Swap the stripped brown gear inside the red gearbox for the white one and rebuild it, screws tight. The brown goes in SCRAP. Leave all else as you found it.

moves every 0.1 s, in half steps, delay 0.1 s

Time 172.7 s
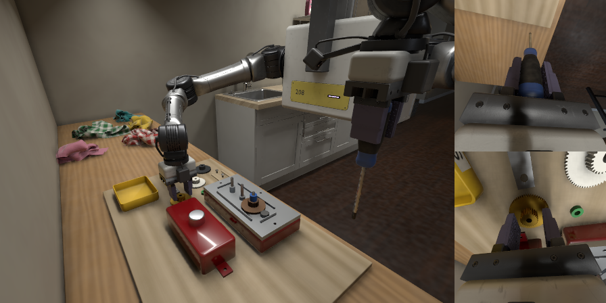C523 R459594397500600500582501557037e452530476 L548529329500600500583500556029e623504303

R558428470e499466470
R578438458e505470450
R588450453e511478440
R594460449e517486427
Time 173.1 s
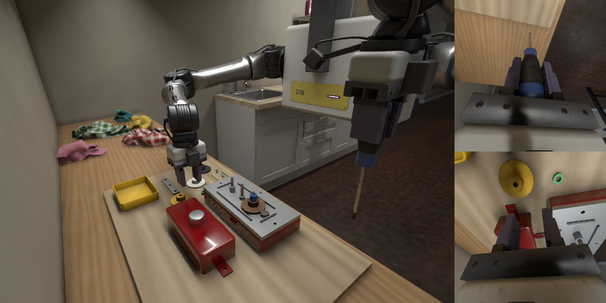C523 R472580390499600500582501557037e453524467 L548529329500600500583500556029e623504303

R597466448e522488423
R600476448
R601486446
R597494448
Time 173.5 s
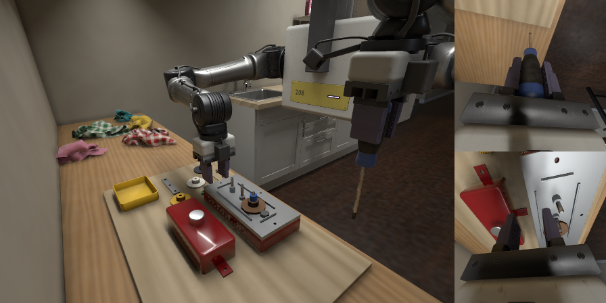C523 R492574380499600500582501557037e459523452 L548529329500600500583500556029e623504303

R591498452
R570500463
R548502476
R522502489
